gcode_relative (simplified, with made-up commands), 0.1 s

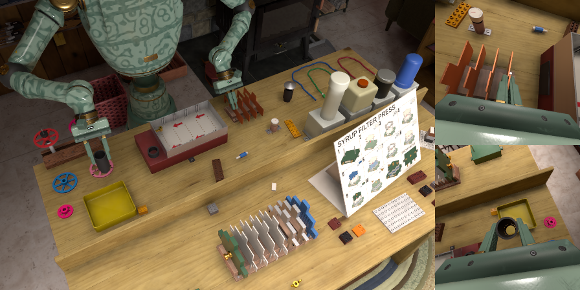R 522 -344 214, 59 -7 -80, -9 -100 2, 39. L 397 235 56, 62 -1 -78, 0 -100 1, 2. Base. Camera 1328 -373 1185, -54 31 -78, 48 87 1

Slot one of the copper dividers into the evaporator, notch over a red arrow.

T1 G91 G1 X0.0 Y0.0 Z0.0 A0.0 B0.0 C0.0 S28.8
T2 G91 G1 X0.0 Y-0.7 Z9.4 A0.0 B0.0 C0.0 S0.5
